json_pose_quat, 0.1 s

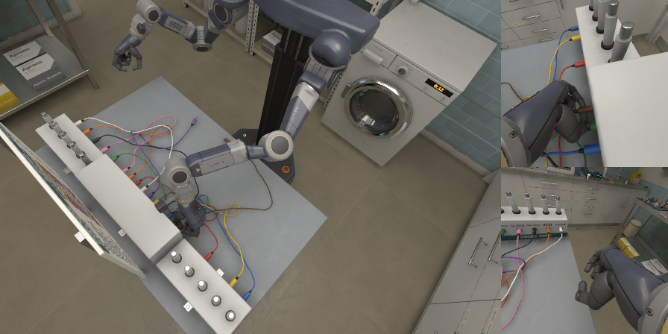R 440 -400 131, 24 35 -91, 82 -58 0, 10, tips 17 29 107, 17 65 108, 7 44 74, -10 41 66, -21 39 60. L 706 203 46, 44 -15 -89, 20 -94 26, 1, tips 14 -35 106, 18 -57 108, 7 -45 63, -10 -43 56, -22 -42 51. Base. Camera 804 471 982, -41 -26 -88, -68 73 10
{"right": {"position": [0.440, -0.400, 0.131], "rotation": [0.101, -0.867, -0.450, -0.192], "gripper": 0.010, "thumb": [0.017, 0.029, 0.107], "index": [0.017, 0.065, 0.108], "middle": [0.007, 0.044, 0.074], "ring": [-0.010, 0.041, 0.066], "little": [-0.021, 0.039, 0.060]}, "left": {"position": [0.706, 0.203, 0.046], "rotation": [0.107, 0.963, 0.128, 0.214], "gripper": 0.001, "thumb": [0.014, -0.035, 0.106], "index": [0.018, -0.057, 0.108], "middle": [0.007, -0.045, 0.063], "ring": [-0.010, -0.043, 0.056], "little": [-0.022, -0.042, 0.051]}, "base": [0.000, 0.000, 0.000]}

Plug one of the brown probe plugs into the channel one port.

{"right": {"position": [0.441, -0.400, 0.131], "rotation": [0.101, -0.867, -0.450, -0.191], "thumb": [0.017, 0.029, 0.106], "index": [0.018, 0.065, 0.108], "ring": [-0.010, 0.041, 0.065]}, "left": {"position": [0.716, 0.203, 0.046], "rotation": [0.103, 0.961, 0.140, 0.215], "gripper": 0.000, "thumb": [0.021, -0.055, 0.094], "index": [0.023, -0.037, 0.094], "little": [-0.021, -0.042, 0.051]}}
